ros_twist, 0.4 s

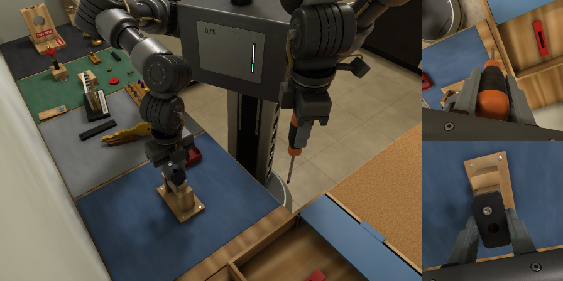R 515 21 1038, 0 0 -100, -89 45 0, 34. L 470 302 1250, 0 0 -100, 89 46 0, 29. Base. Camera 920 370 1689, -60 -35 -72, -46 89 -4

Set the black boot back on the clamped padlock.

right_twist: {linear: {x: 0.000, y: 0.000, z: -0.009}, angular: {x: 0.00, y: 0.00, z: 0.00}}
right_gripper: {position: 0.000}
left_twist: {linear: {x: 0.000, y: 0.000, z: 0.000}, angular: {x: 0.00, y: 0.00, z: 0.00}}
left_gripper: {position: 0.000}
cmd_vel: {linear: {x: 0.000, y: 0.000}, angular: {z: 0.000}}
